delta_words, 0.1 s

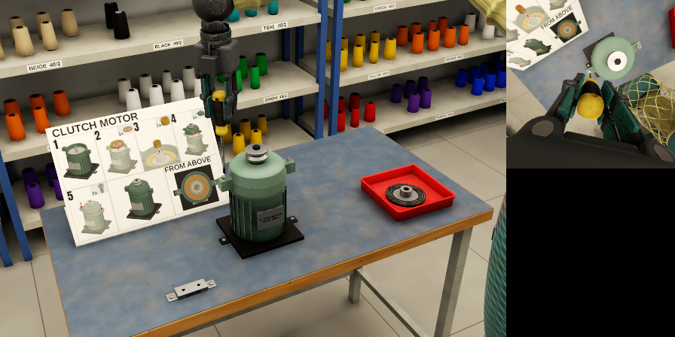R -86 517 1121, 0 100 0, 94 0 -34, 31. Base. Camera 882, -2 52 86, 100 3 0

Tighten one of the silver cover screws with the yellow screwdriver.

R left 3 down 1 away 2 ccw 26 close 30 B500500500
